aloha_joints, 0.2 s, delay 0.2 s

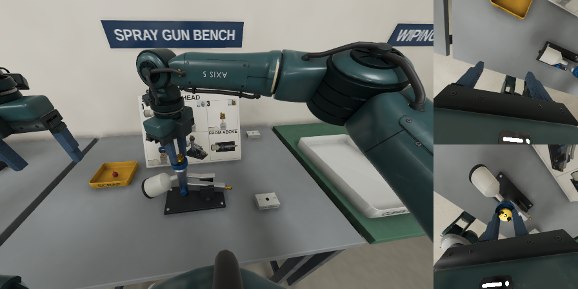R joints 112 -8 -94 72 -67 90 -166, 405 124 202, 0 0 -100, 91 -42 0, 28. L joints 126 80 -93 119 -68 115 -120, 317 361 257, 0 0 -100, 30 -96 0, 91. Torso joints 364. Base. Camera 116 5 457, 80 4 -60, 5 -100 0
[2.193, 1.404, -1.616, 2.068, -1.181, 2.008, -2.091, 0.82, 1.953, -0.135, -1.638, 1.263, -1.170, 1.578, -2.896, 0.25, 0.364, 0.000, 0.000, 0.000]

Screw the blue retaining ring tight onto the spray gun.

[2.193, 1.404, -1.615, 2.068, -1.180, 2.008, -2.091, 0.82, 1.953, -0.135, -1.638, 1.263, -1.170, 1.578, -2.896, 0.50, 0.364, 0.000, 0.000, 0.000]
